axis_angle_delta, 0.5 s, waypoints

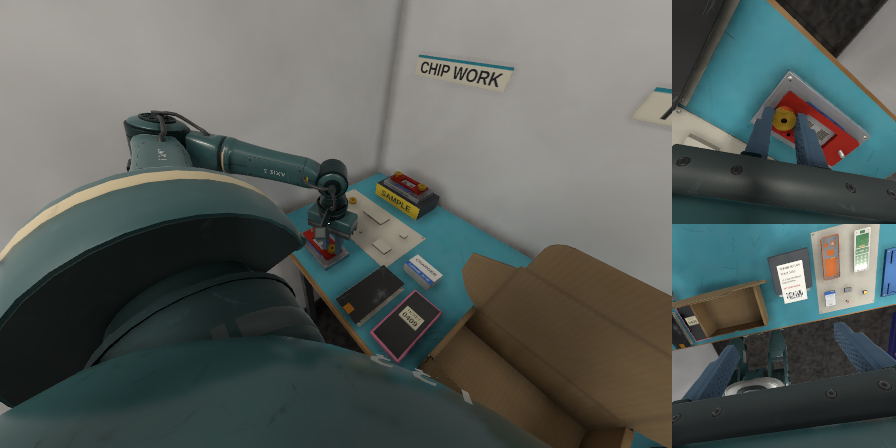R 372 -256 406, 0 0 -100, 0 -100 0, 110. L 312 376 49, -1 0 -100, -41 91 1, 25. Base. Head 52 44. Camera 80 65 502, 45 57 -69, 79 -62 0

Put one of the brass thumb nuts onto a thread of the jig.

right position: 0.0 0.0 0.0
left position: 0.0 0.0 0.0; rotation: -0.01 0.01 -1.00 44.7; gripper: 2.1
base: 0.0 0.0 0.0
head: -0.1 0.0
